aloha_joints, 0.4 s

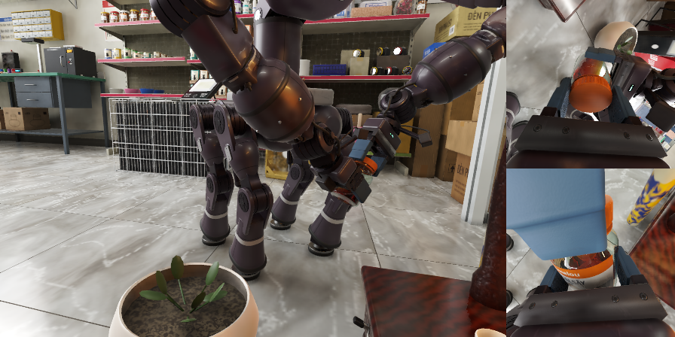R joints 73 49 -92 95 -2 -8 29, 435 -51 350, 1 72 -69, 100 -1 1, 71. L joints 108 35 -131 107 -21 -33 -6, 435 -7 412, 1 -62 -79, -1 -79 62, 60. Torso joints 6. Camera 899 -592 536, -85 49 -20, 50 87 2
[1.891, 0.608, -2.278, 1.865, -0.373, -0.574, -0.111, 0.64, 1.268, 0.864, -1.607, 1.661, -0.040, -0.139, 0.507, 0.75, 0.006]

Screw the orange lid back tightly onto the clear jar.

[1.892, 0.605, -2.281, 1.862, -0.376, -0.571, -0.077, 0.48, 1.267, 0.863, -1.607, 1.658, -0.040, -0.136, 0.507, 0.57, 0.007]
